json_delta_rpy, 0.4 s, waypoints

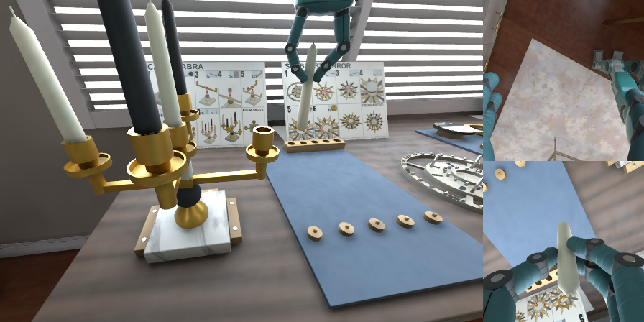R 416 -363 253, 0 0 -100, 77 64 0, 6, tips 0 -12 145, 12 11 146, -12 11 147. L 221 468 396, 0 0 -100, 0 -100 0, 126, tips 0 75 145, 12 -74 147, -12 -74 147. Base. Head -34 30. Camera 182 -51 277, 72 -48 -50, -56 -83 0

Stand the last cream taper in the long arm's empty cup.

{"right": {"position": {"x": -29.0, "y": 105.8, "z": 45.5}, "rotation": {"roll": 0.1, "pitch": 0.2, "yaw": 20.3}, "grip": 0.00, "thumb": {"thumb_x": 0.0, "thumb_y": 14.8, "thumb_z": -6.9}, "index": {"index_x": 0.0, "index_y": -10.0, "index_z": -4.1}, "middle": {"middle_x": 0.0, "middle_y": -13.2, "middle_z": -5.8}}, "left": {"position": {"x": 0.1, "y": 0.1, "z": -0.2}}, "base": {"forward": 0.1, "left": 0.1, "turn_left": 0.0}}
